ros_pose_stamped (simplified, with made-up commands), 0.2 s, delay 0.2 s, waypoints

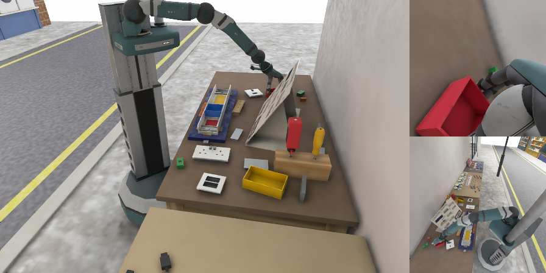R 428 642 40, 26 -4 -96, 18 98 0, 87, tips 15 -6 125, 23 99 126, 6 92 125. Base. Camera 1459 -485 688, -72 44 -54, 54 84 -3
pose: {position: {x: 0.4281, y: 0.6419, z: 0.0399}, orientation: {x: 0.091, y: 0.987, z: -0.010, w: 0.134}}
gripper: {position: 0.0867}
thumb: {thumb_x: 0.0155, thumb_y: -0.0062, thumb_z: 0.1247}
index: {index_x: 0.0234, index_y: 0.0990, index_z: 0.1264}
middle: {middle_x: 0.0061, middle_y: 0.0920, middle_z: 0.1252}
base: {forward: 0.0000, left: 0.0000, turn_left: 0.000}

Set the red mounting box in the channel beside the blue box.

pose: {position: {x: 0.4280, y: 0.6416, z: 0.0403}, orientation: {x: 0.092, y: 0.987, z: -0.010, w: 0.134}}
gripper: {position: 0.0681}
thumb: {thumb_x: 0.0155, thumb_y: 0.0052, thumb_z: 0.1265}
index: {index_x: 0.0233, index_y: 0.0982, index_z: 0.1263}
middle: {middle_x: 0.0061, middle_y: 0.0879, middle_z: 0.1253}
base: {forward: 0.0000, left: 0.0000, turn_left: -0.001}
